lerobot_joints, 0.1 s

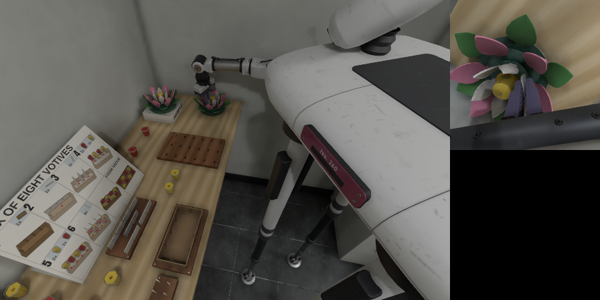R joints 14 95 -96 72 89 -89 -155, 839 203 74, 8 -12 -99, -53 84 -14, 5. Torso joints 657. Base. Camera -153 407 768, 65 -20 -74, -30 -95 0
{"j1.pos": 14.2, "j2.pos": 95.4, "j3.pos": -96.2, "j4.pos": 71.9, "j5.pos": 89.4, "j6.pos": -88.9, "j7.pos": -154.8, "grip.pos": 5, "t1.pos": 657.0, "forward.pos": 0.0, "left.pos": 0.0, "turn_left.pos": 0.0}

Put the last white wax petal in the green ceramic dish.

{"j1.pos": 14.3, "j2.pos": 95.4, "j3.pos": -96.2, "j4.pos": 72.0, "j5.pos": 89.4, "j6.pos": -89.0, "j7.pos": -154.9, "grip.pos": 16, "t1.pos": 657.0, "forward.pos": -0.2, "left.pos": -0.1, "turn_left.pos": 0.0}
